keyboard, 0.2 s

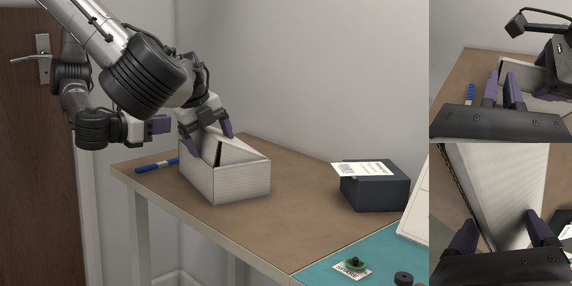R -9 367 1084, 32 94 14, 86 -35 37, 80. L -120 344 1144, 84 8 53, 53 1 -85, 13. Base. Camera 480, 0 32 95, 100 0 0

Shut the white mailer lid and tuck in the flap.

R> a5 f5 s2 k3 j7 x1
